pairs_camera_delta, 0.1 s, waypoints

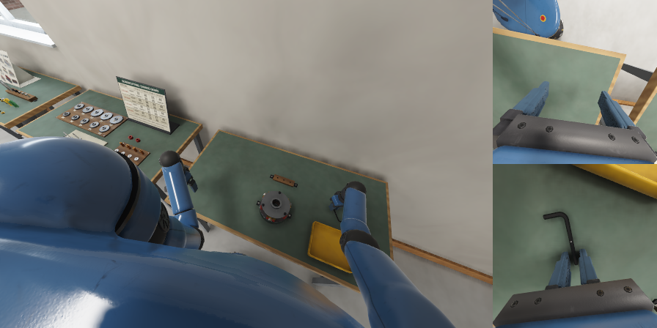R 488 242 916, 0 58 82, -99 9 -6, 20. L -307 111 843, 0 58 82, -92 -33 23, 94. Base. Camera 1760, 0 -58 -82

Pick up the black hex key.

R: position x=+0 y=+1 z=+2 rotation rx=+0.1 ry=+0.0 rz=-0.1 grip=-20 | L: position x=+1 y=-1 z=+1 rotation rx=-0.1 ry=+0.0 rz=+0.0 | base forward=+0 left=+1 turn_left=+0.0
